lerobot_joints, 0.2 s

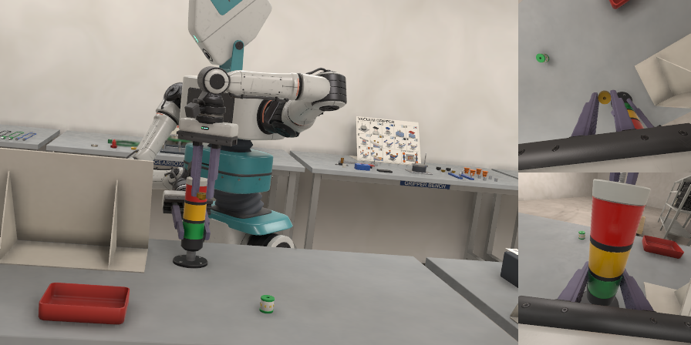R joints 37 0 -77 93 -1 -39 41, 424 279 84, 50 79 -34, 84 -54 0, 54. L joints 123 55 -120 88 -71 89 54, 489 362 213, 0 0 -100, 45 -89 0, 25. Torso joints 351. Base. Camera 1518 1425 514, -74 -65 -16, -67 74 11
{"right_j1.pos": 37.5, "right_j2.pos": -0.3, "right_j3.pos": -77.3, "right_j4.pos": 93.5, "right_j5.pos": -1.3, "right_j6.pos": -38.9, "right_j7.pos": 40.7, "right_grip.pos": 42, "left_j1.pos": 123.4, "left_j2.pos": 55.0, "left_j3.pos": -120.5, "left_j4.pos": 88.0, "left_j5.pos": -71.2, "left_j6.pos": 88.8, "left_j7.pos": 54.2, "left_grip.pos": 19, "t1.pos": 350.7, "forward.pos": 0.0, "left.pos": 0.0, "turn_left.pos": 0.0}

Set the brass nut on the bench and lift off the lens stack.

{"right_j1.pos": 37.4, "right_j2.pos": -0.4, "right_j3.pos": -77.4, "right_j4.pos": 93.3, "right_j5.pos": -1.4, "right_j6.pos": -38.8, "right_j7.pos": 40.7, "right_grip.pos": 35, "left_j1.pos": 117.6, "left_j2.pos": 56.0, "left_j3.pos": -120.3, "left_j4.pos": 87.6, "left_j5.pos": -74.6, "left_j6.pos": 83.8, "left_j7.pos": 29.3, "left_grip.pos": 0, "t1.pos": 350.7, "forward.pos": -0.3, "left.pos": 0.0, "turn_left.pos": 0.0}
